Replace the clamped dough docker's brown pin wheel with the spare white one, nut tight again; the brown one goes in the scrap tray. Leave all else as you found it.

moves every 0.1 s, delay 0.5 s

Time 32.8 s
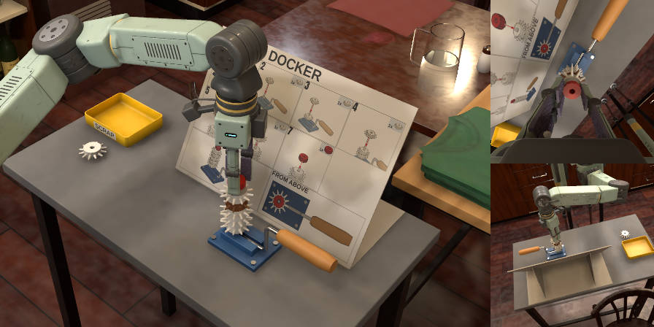C540 R501689467500600500483500401028e427654511

R500499500500445500500
R500499500501444500500e497494499
R500499500500444500500e500500500
R500499500500444500500e501504502
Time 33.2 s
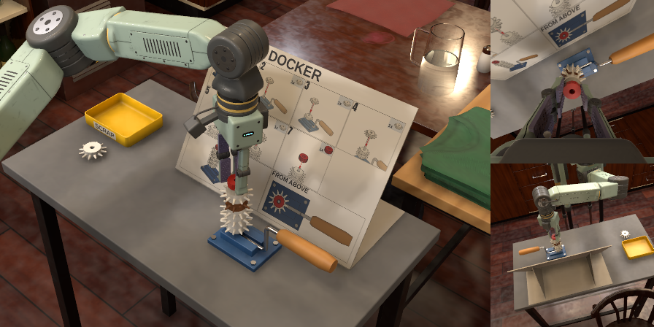C540 R501689467500600500558500418028e425648510

R500499500500444500500
R499499500500444500500e500500500
R499499500500444500500e499499500
R499499500500444500500e501504501
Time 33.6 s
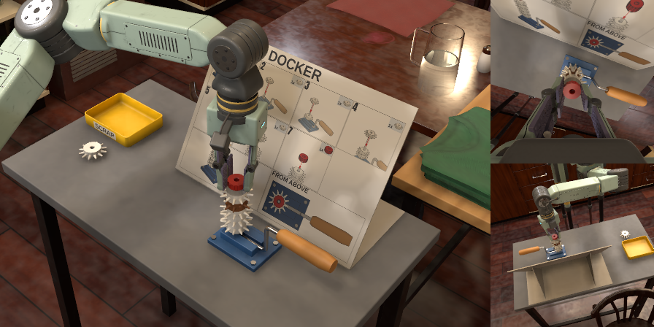C540 R501689467500600500599500484028e423644509

R499499500500445500500e500499500
R499499500500445500500e501503501
R499499500500444500500e499497499
R499499500500444500500e500499499
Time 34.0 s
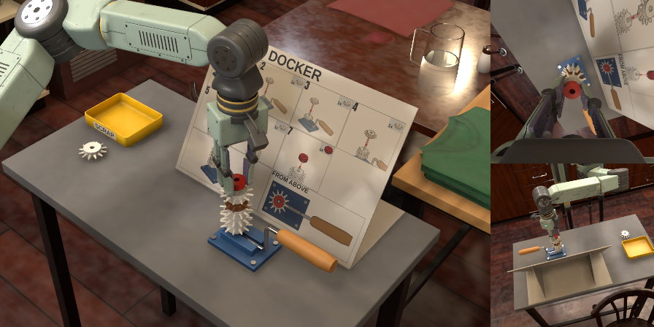C540 R501689467500600500579500561028e423644509

R499499500500445500500e500498499
R499499500500444500500e501502501
R499499500500444500500e501501500
R499499500499444500500e502502500
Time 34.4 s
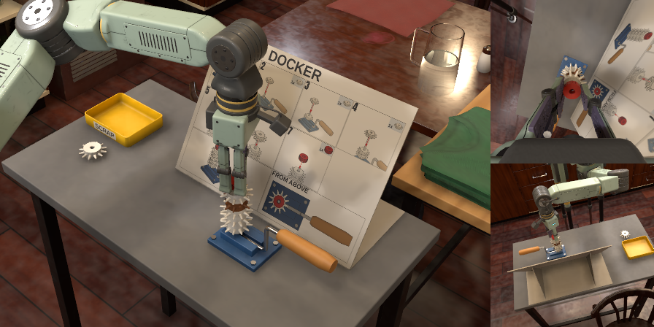C540 R501689467501600500522500597028e423644509

R500499500499444500500e501501500
R500499500500444500500e500497498
R500498500500444500500e500499499
R500498500500444500500
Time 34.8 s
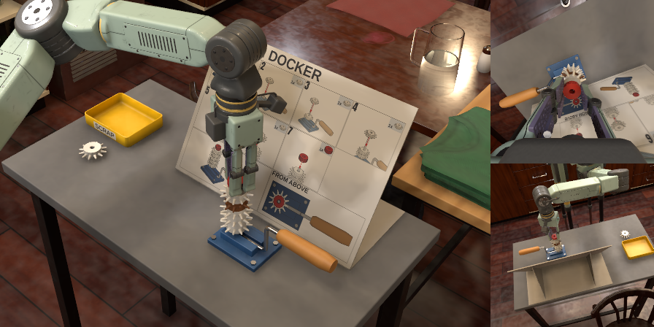C540 R501689467501600500437500578028e423644509

R500498500500444500500e496487495
R500498500500447500500e496489496
R500498500500466500500
hold
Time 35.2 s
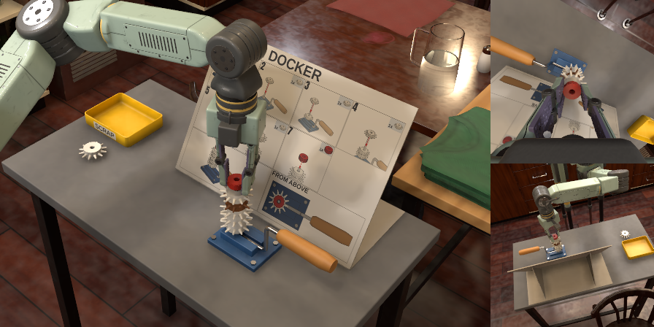C540 R501689467500600500400500509028e423644509

hold
hold
R499498500500500500510
R499498500500500500508
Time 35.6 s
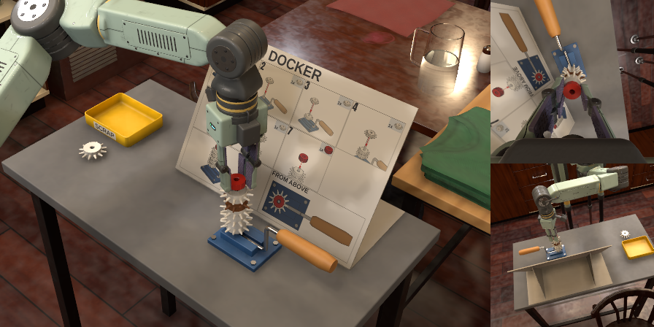C540 R501689467500600500422500437028e422640508

hold
R500501500
R500501500500512500500
R500501500500533500500e506514505
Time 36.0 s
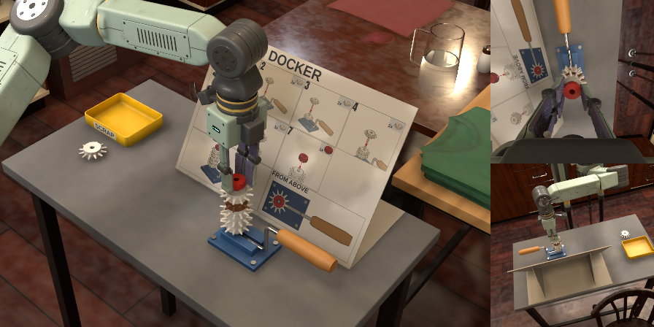C540 R501689467500600500425500434028e422640508

R500500500500549500500
R500501500500555500500
R500500500501556500500
R500500500500556500500
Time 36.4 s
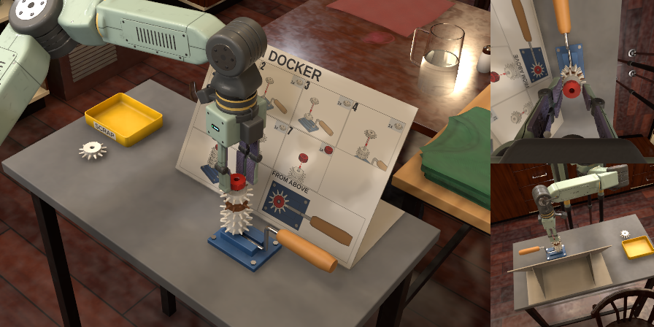C540 R501688467500600500424500435036e422640508

R500500500500556500500e508519504
R500501500500556500500
R501501500500556500500e502503500
R501500500500555500500
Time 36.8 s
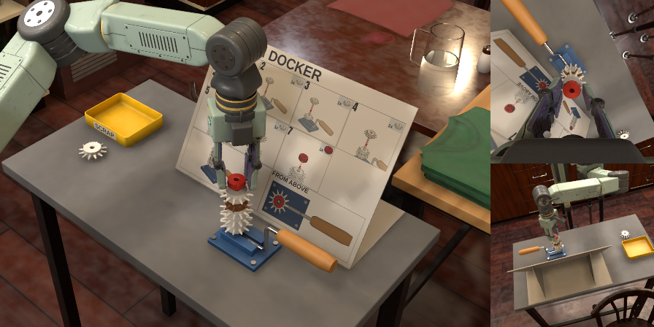C540 R501688467500600500400500499036e424647510

R500499500500555500500e498495499
R500501500500555500500
R500500501500556500500e501504501
R500500500500556500500e499498500
